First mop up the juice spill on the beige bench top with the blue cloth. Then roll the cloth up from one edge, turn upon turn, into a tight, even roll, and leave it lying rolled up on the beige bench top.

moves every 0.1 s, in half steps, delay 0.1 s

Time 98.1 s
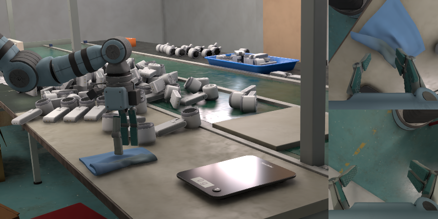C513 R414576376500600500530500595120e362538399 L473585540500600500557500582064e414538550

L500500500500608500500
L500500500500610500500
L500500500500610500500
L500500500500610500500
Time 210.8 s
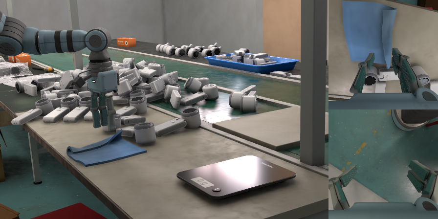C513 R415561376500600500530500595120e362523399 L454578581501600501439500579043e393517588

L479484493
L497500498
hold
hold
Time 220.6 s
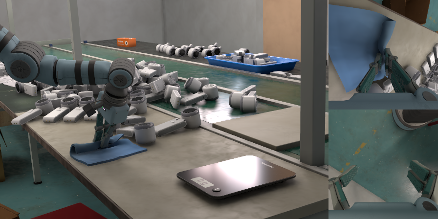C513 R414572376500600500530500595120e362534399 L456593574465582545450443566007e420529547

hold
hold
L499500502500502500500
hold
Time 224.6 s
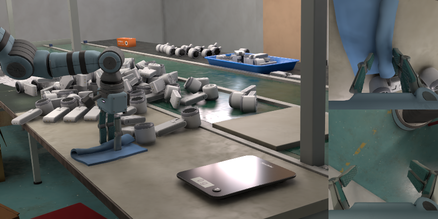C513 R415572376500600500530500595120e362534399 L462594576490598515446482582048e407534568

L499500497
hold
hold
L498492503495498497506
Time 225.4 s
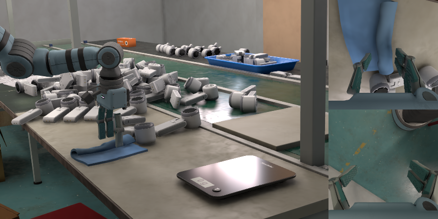C513 R414572376500600500530500595120e362534399 L463589577495600509445490583064e406531575

L536488538484500491500
L525496525492500493500
hold
hold
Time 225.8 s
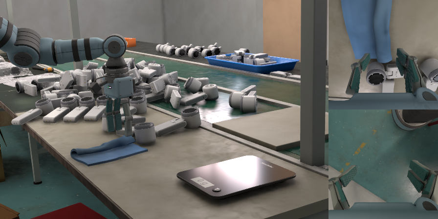C513 R415572376500600500530500595120e362534399 L468587584500600499444501583068e408527578

hold
L504518500498492499494
L508536502495486497491
L506538501494488494500
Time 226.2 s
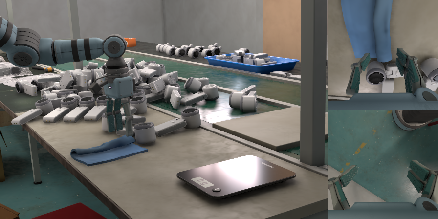C513 R414572376500600500530500595120e362534399 L469591584501600498440502580059e409527577

L501530503494494494490
L495514504
L493504508497500496488
L493498508497500496500
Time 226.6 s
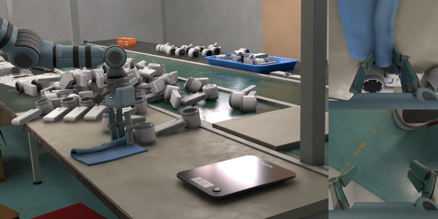C513 R415572376500600500530500595120e362534399 L468594585504600495438506579041e407528578

L492498510496500495490
L492498510493500496490
L492498510493500496500
L494498506495500497497
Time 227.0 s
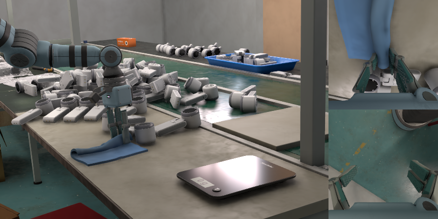C513 R415572376500600500530500595120e362534399 L467594586507599492439511578030e404527582

L498498503499500497490
L500500500500500500505
L501500498500500500509
hold
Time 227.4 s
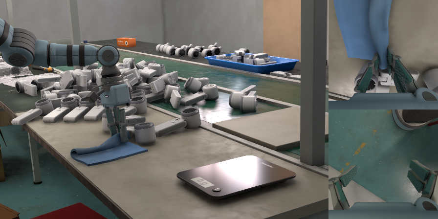C513 R414572376500600500530500595120e362534399 L467594587508599490439512578025e404527582

hold
L499500502
hold
hold
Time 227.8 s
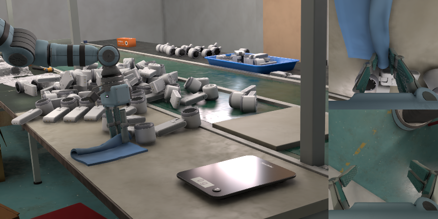C513 R414572376500600500530500595120e362534399 L467594587508599490439513578029e404527582

hold
L499500502506500506490
L496498503513500510490
L496498503515500510490
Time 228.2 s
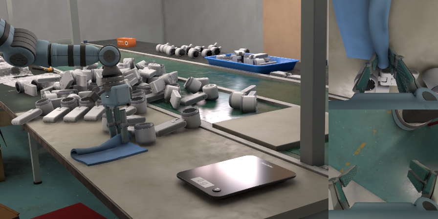C513 R414572376500600500530500595120e362534399 L466594587505600494438507578020e405527581

L496500503515500510490
L498500499521500512500
L500498496531500515500
L502496492537500516497
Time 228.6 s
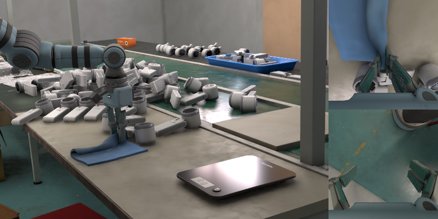C513 R414572376500600500530500595120e362534399 L466594587496600509439491578010e409528574

L503494490540498515500
L504494489541496513500
L505494487541496513500
L506496485541496513500
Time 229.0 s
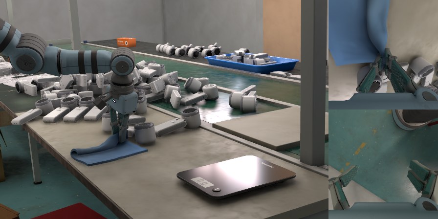C513 R415572376500600500530500595120e362534399 L467593585485592535439463571006e416529561

L507496483537496511510
L510494483520498504508
L511494481500502496515
L512496482483504490500
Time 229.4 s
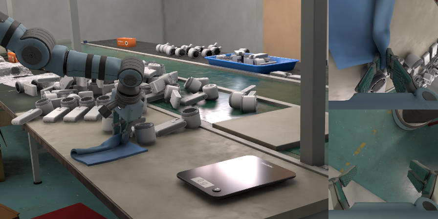C513 R415572376500600500530500595120e362534399 L469592582481586548440451563015e422526552

L512498482470504488518
L512498482466504488500
L512500482463504489512
L512500482463504489500
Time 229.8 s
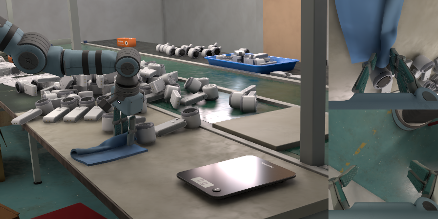C513 R414572376500600500530500595120e362534399 L471591578490595529439471574041e418528559

L513498484465504490500
L508498490477502492500
hold
hold
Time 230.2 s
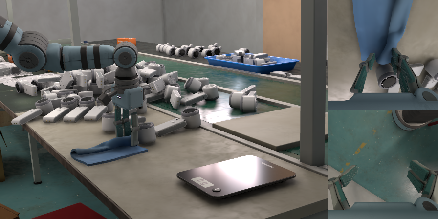C513 R414572376500600500530500595120e362534399 L473591576496599513439487578043e416528564

hold
L499494502500506504509
L497488505502510508529
L492492510504508509500
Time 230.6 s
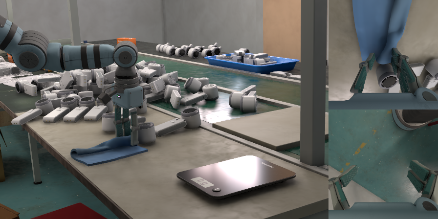C513 R415572376500600500530500595120e362534399 L473590576494599514442485580054e417527564

L490502513502504508535
L489512517498500503500
L489514517492500498500
L491510511493500496500
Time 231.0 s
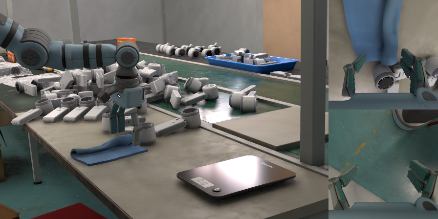C513 R415572376500600500530500595120e362534399 L471592579491599513443485581089e416527565

hold
hold
hold
L498504508490498492480
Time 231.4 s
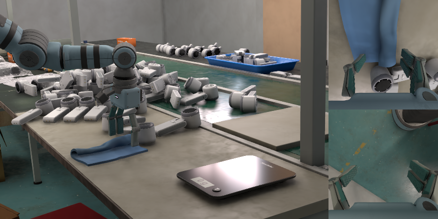C513 R415572376500600500530500595120e362534399 L470592580492599511443486581089e416527566

L494508515480496487470
L493510517476498485500
L492510514479498484467
L491506511487500490500
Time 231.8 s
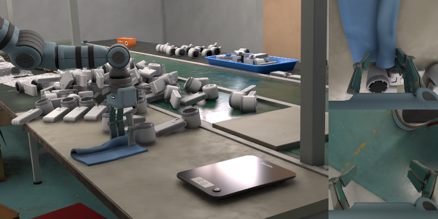C513 R414572376500600500530500595120e362534399 L469594582502600497441503581046e409528575

L492500510493500496490
L493498508495500497500
L492498510496500495490
L491500511496500495490
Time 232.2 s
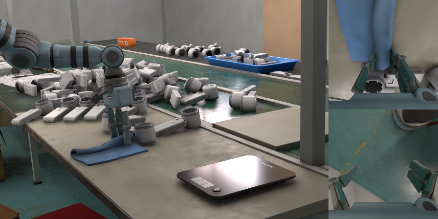C513 R415572376500600500530500595120e362534399 L468594584505600493442509581029e406528579

L494498510495500497490
L495498509498500499500
L495498504503500504508
L499496502510500508500
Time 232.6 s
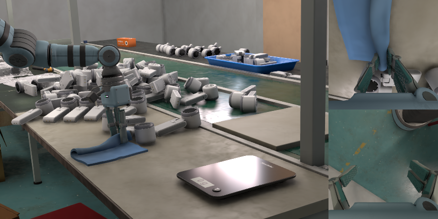C513 R414572376500600500530500595120e362534399 L466594586506600492442510581023e404527581

L502490497513500510500
L502484497511500509500
L501480498507500504500
L500486500503500502500
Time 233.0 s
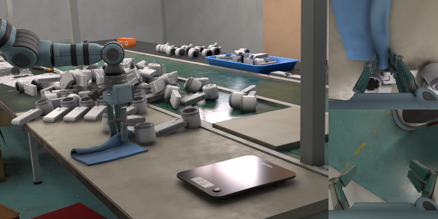C513 R415572376500600500530500595120e362534399 L467591585501600500442501581027e407527579

hold
hold
hold
L502510497500500500511
L505520491500500500531
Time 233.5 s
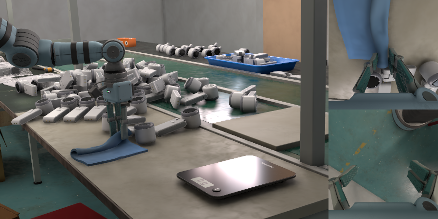C513 R415572376500600500530500595120e362534399 L467591585500600500441500581027e407527578

L508518486498500499500
L510508485496500495500
L507494492489500491500
L500482500482500488500
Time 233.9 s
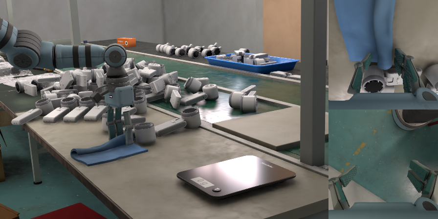C513 R415572376500600500530500595120e362534399 L469594583502600497442503581059e408528577

L498484503487500490500
hold
L500498500498500499500
hold
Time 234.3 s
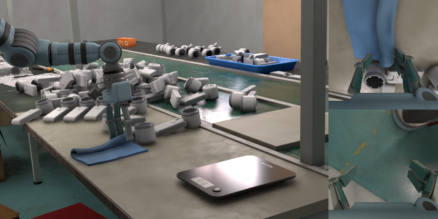C513 R414572376500600500530500595120e362534399 L468591583507599490442512581059e405527581

hold
L495506493510500508508
L492510486520500513510
L492518482522500514500
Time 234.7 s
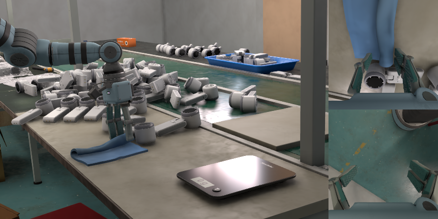C513 R414572376500600500530500595120e362534399 L468592582504600494442507581066e406528578

L492520482518500512493
L495514484515500510500
L501502489510500508487
L505498491511500509500
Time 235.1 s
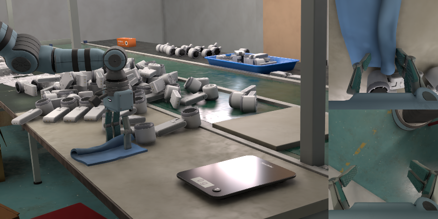C513 R415572376500600500530500595120e362534399 L467595579496600507442492581055e410530571

L507496492515500510493
L509494489520500509500
L506494490521500507500
L504496493516500504500
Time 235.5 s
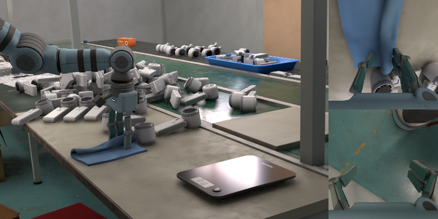C513 R414572376500600500530500595120e362534399 L468594577490598517442480579048e415529563

hold
hold
hold
hold
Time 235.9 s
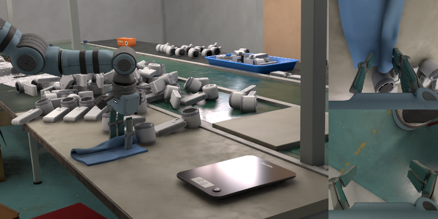C513 R414572376500600500530500595120e362534399 L469593577488597522443476578048e416529561

L503500495511498501493
L506498490522498501490
L508496486530498503490
L510496487530498503490
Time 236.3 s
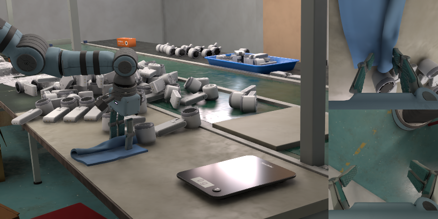C513 R414572376500600500530500595120e362534399 L469593575487593533442465574048e418530555

L507498492521498503500
hold
L500500500502500501497
hold
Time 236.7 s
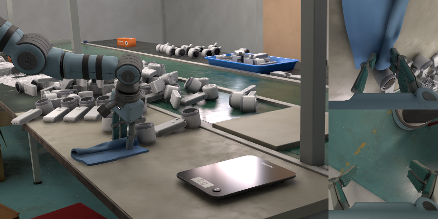C513 R415572376500600500530500595120e362534399 L470592574485590542442458570037e420528550

hold
hold
L499490502490502497509
L496478503481502497519
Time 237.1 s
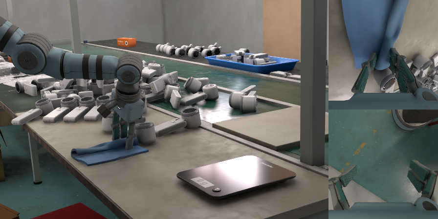C513 R415572376500600500530500595120e362534399 L470592574486591540442460571036e419529552

L482470499472502493500
L465472492465502492515
L444480490464510491500
L429490488465516492509
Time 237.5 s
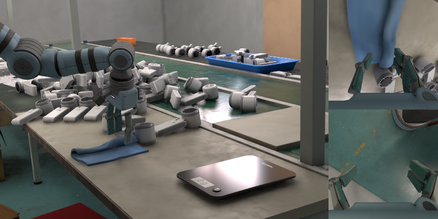C513 R415572376500600500530500595120e362534399 L464586573493598520443479580064e408534566

L427498483468512491500
L438502479472504493500
L462502486480502498500
hold
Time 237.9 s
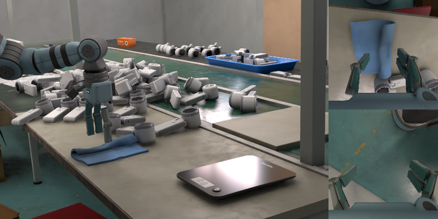C513 R414572376500600500530500595120e362534399 L452586569500600504447497585071e394534582

hold
hold
L500524496497500501500
L499546493498502499500
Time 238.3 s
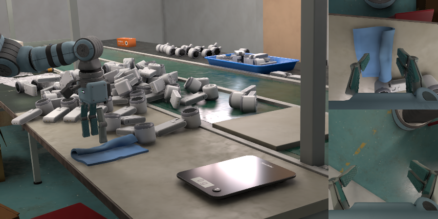C513 R415572376500600500530500595120e362534399 L452587569499600502448498585071e394534582

L501548494
L502538497501502498496
L502518497
L503504495502500501490
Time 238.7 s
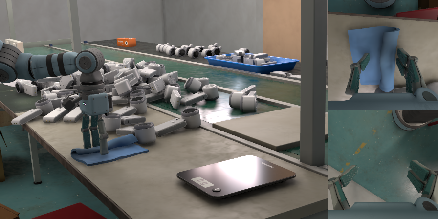C513 R415572376500600500530500595120e362534399 L452596568500600501449499586067e393537578

L503498495507500504500
L504496493514500508493
L505496491516500509500
L505496491517500510493
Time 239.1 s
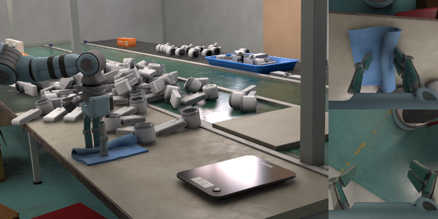C513 R414572376500600500530500595120e362534399 L453595567496600506449493586053e397539573

L506494490519500511500
L506494490518500512500
L505496491512500507500
hold
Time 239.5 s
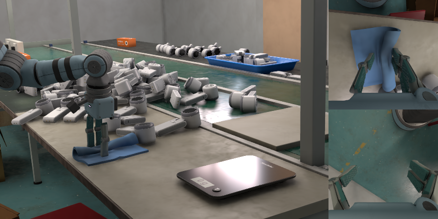C513 R415572376500600500530500595120e362534399 L454594565489598518450479584047e401540564

hold
hold
hold
L501500498503500502497
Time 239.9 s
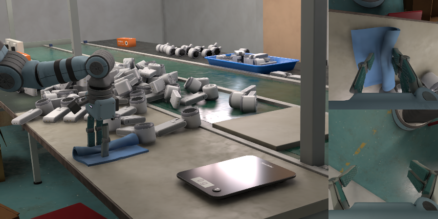C513 R414572376500600500530500595120e362534399 L454593564489598519450478584047e401540563

L502498497506500506500
L501486498
L503474502503500499514
L519464520493498487500
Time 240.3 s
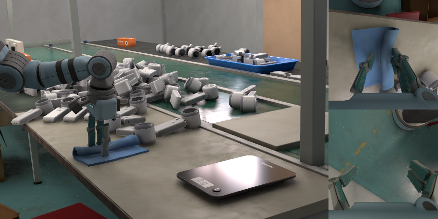C513 R415572376500600500530500595120e362534399 L455592564487597522450475583044e403540562

L533464539483496477516
L544472549479498477500
L548484550477498480500
L549490548477500483500
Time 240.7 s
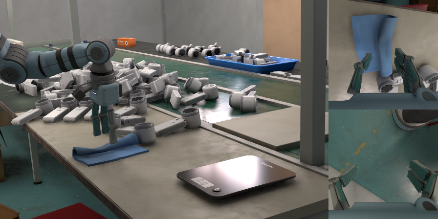C513 R414572376500600500530500595120e362534399 L463585573501600509446493584060e403533575

L545490543479500484500
L529490530486500488500
L511494513495498493503
hold
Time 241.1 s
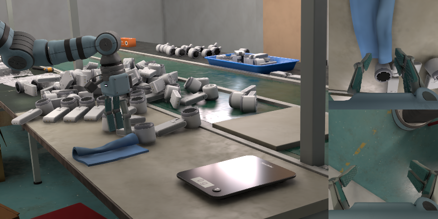C513 R415572376500600500530500595120e362534399 L469584579509600499446506584060e404528581

hold
hold
hold
L504526505504496505494
